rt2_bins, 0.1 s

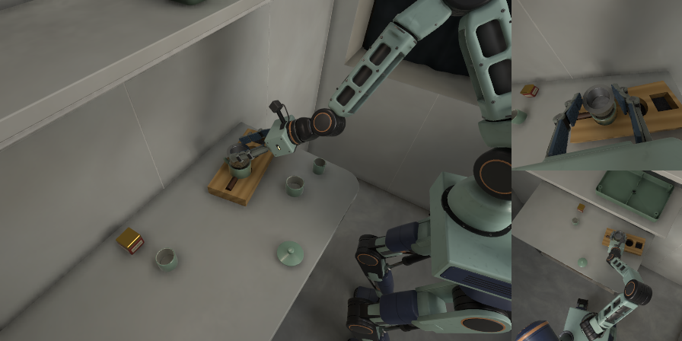R 643 -24 137, 83 1 -56, 0 -100 -1, 69. Camera 378 553 748, 24 -62 -75, -94 -35 -1

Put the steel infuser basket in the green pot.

0 128 128 123 128 128 128 150
